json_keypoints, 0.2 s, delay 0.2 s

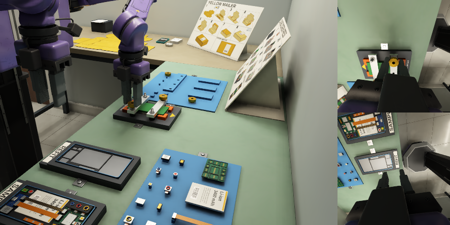R 380 -267 157, 0 0 -100, -100 0 0, 33. L 456 -26 62, 0 1 -100, -98 19 0, 27. Base. Camera 785 -702 411, -27 85 -46, 95 32 4
{"right": {"points": [379.9, -267.3, 276.8, 406.7, -267.4, 156.8, 353.6, -267.5, 156.7]}, "left": {"points": [455.9, -26.5, 181.6, 433.1, -21.4, 61.6, 479.2, -30.2, 61.7]}, "base": [0.0, 0.0, 0.000]}

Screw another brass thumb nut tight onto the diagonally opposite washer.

{"right": {"points": [380.3, -268.0, 276.8, 407.0, -268.1, 156.9, 353.9, -268.2, 156.8]}, "left": {"points": [455.7, -27.9, 178.4, 453.0, -17.8, 58.4, 458.1, -37.1, 58.4]}}
